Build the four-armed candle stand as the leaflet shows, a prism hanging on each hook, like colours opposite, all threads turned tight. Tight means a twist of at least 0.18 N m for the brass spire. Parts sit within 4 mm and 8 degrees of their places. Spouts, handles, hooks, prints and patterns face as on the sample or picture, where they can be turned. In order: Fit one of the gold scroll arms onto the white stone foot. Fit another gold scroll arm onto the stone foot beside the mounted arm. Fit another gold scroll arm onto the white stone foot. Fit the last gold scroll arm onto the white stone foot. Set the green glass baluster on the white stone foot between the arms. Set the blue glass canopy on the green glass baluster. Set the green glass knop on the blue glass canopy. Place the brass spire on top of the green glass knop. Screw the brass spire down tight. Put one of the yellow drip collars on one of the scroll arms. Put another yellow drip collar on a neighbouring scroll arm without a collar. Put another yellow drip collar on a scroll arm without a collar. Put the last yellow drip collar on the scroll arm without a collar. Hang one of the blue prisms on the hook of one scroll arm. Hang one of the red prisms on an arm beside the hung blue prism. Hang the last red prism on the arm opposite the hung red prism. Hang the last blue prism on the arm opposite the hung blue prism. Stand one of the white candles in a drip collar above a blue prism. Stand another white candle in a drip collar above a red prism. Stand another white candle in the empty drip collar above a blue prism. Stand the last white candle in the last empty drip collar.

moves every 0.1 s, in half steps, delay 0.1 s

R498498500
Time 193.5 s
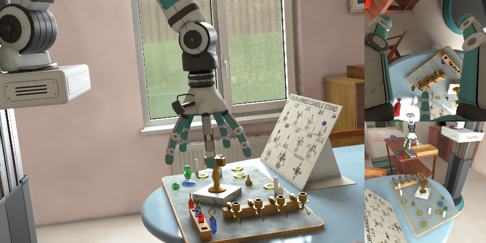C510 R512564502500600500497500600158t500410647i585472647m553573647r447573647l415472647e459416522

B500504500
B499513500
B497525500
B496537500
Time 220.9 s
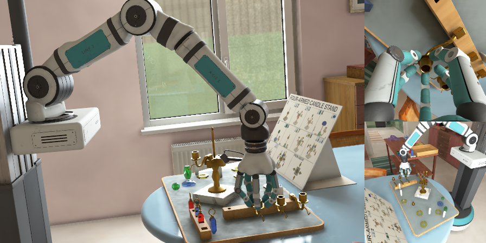C510 R547616559499600504600500508035t500475646i524492647m515521647r485521647l476492647e477482573

R498498500
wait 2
Rt500503500i496501500m498497500r502496500l504501500
Rt500505500i494502500m497496500r503495500l505501500
Rm497495500r504495499l505501500
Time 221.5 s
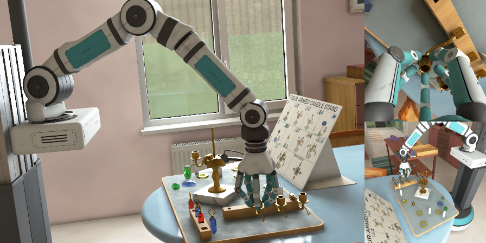C510 R547616559499600504600500508030t500477647i521493647m514519647r487518647l478493647e477482573

Rt500505500i494502499m497495500r504495499l505502500
Rt500505500i494502499m497495499r504495499l505502499
Rt500505500i494502500m496495500r503496500l505502500
Rt500500499i499500500m497496500r499500500l503501500
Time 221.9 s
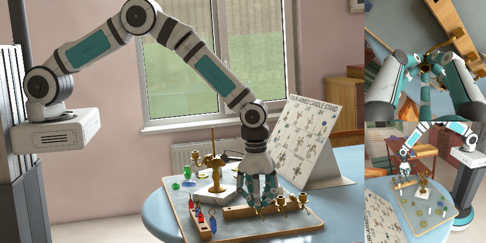C510 R547616559499600504600500508020t500482647i517495647m511514647r490514647l482494647e477482573

Rt500503498i495501497m498497498r502497498l504501498
Rt500507496i490503493m495493494r506491494l510503494
Rt500511495i485505491m492489491r510487491l515505491
R498486498t500511494i484505491m491488491r510487491l515505491
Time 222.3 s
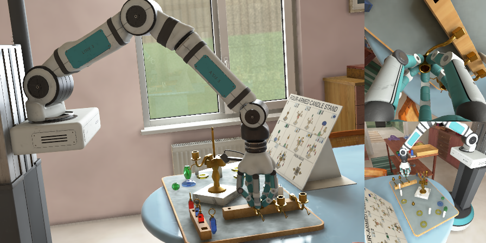C510 R547617559499600504600500508017t500483646i515495646m509513646r490513646l484495647e477482573

R498466498
R494450501500504500500
R485442505500510500500t500510495
R465438510500522500500r509487492
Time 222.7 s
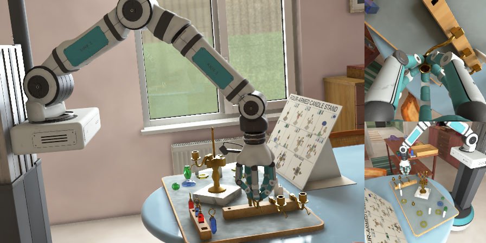C510 R546609559499600504600500506017t500483646i515495647m509513646r491513646l484495646e474478574

R440438518498536502500
R419440527498546502500
R410444533500552502500
R409448537500556502500
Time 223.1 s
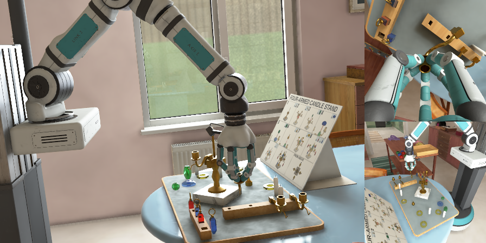C510 R530595565500600503596501472017t500483646i515495647m509513646r491513646l484495646e460459579

R409450541499560504500
R412448547499564504500
R417446552500566502500m492489492l515503491
R424444557500568502500
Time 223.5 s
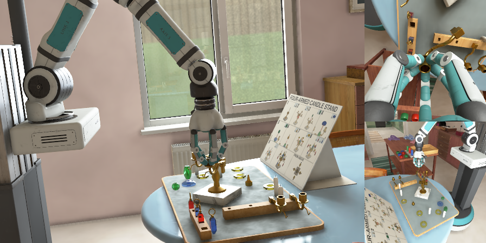C510 R513585574500600502576501435017t500483646i515495647m509513646r491513646l484495646e447449584

R433444562501570504500
R444446568501570504500
R453452574500570502500
R461462583500568502500
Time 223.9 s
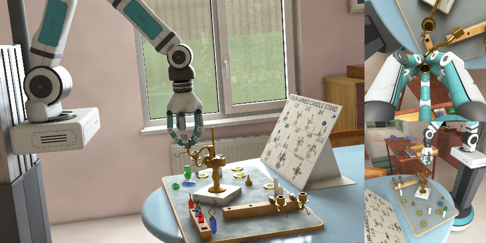C510 R499572590500600501527501404016t500483646i515495647m510512646r491513646l484495646e425439592

R472478592500564502500
R481494598500562502500
R491506605500560500500
R497512608500560500500
